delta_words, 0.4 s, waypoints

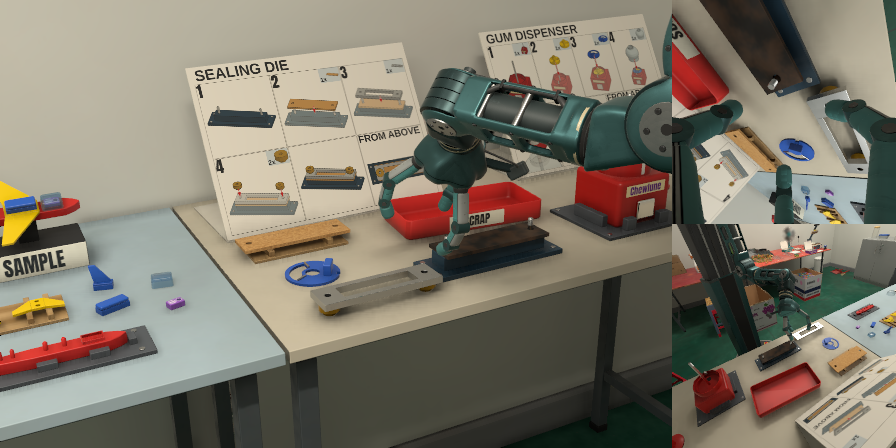R 113 425 1080, -26 90 34, -59 13 -80, 91, tips 0 -54 152, 47 27 152, -47 27 152. Base. Camera 517, -1 37 93, 100 4 0

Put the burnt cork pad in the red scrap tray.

R right 95 down 15 away 68 tipnear 21 tipright 15 open 1t500500500i500500500m500500500
